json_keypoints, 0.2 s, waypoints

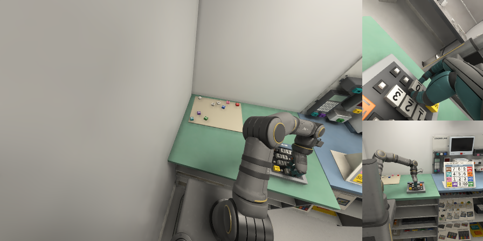R 321 -267 50, 0 0 -100, -100 1 0, 12, tips 13 23 104, 13 55 105, 6 38 53. Base. Camera 14 178 638, 62 17 -77, 26 -97 0
{"arm": {"points": [321.4, -267.2, 169.6, 337.0, -267.2, 49.6, 305.3, -266.9, 49.7], "thumb": [12.9, 22.6, 104.3], "index": [12.8, 55.5, 104.9], "middle": [5.7, 38.3, 52.7]}, "base": [0.0, 0.0, 0.000]}

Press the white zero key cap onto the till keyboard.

{"arm": {"points": [321.3, -266.9, 185.4, 338.6, -267.1, 65.3, 303.6, -266.7, 65.4], "thumb": [12.9, 19.6, 104.3], "index": [12.8, 57.5, 104.9], "middle": [5.7, 38.3, 52.6]}}
